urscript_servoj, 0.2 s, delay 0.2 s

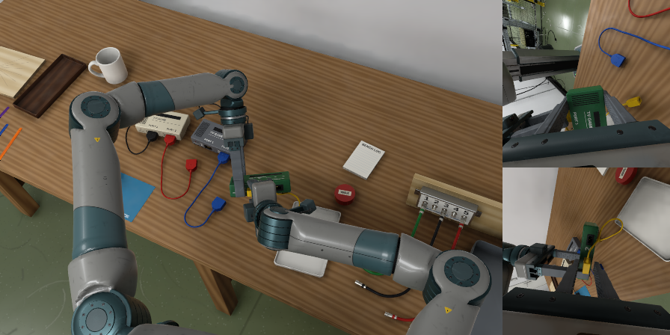R joints 84 -3 -93 108 -140 63 -14, 511 306 974, 41 63 -66, -51 -44 -74, 36. L joints 101 54 -121 81 138 -91 148, 521 361 934, -51 -44 -74, 56 49 -67, 77. Torso joints 687. Camera 68 -187 2090, 37 41 -84, 62 -78 -10
servoj([1.4595, -0.0514, -1.6224, 1.8895, -2.4459, 1.1077, -0.2448]) # right
rq_move(183) # right
servoj([1.7674, 0.9419, -2.1071, 1.4167, 2.4009, -1.5848, 2.5848]) # left
rq_move(101) # left
set_torso([0.687])

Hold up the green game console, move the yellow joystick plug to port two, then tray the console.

servoj([1.4585, -0.0503, -1.6230, 1.8892, -2.4458, 1.1062, -0.2459]) # right
rq_move(255) # right
servoj([1.7674, 0.9432, -2.1060, 1.4164, 2.4023, -1.5851, 2.5824]) # left
rq_move(121) # left
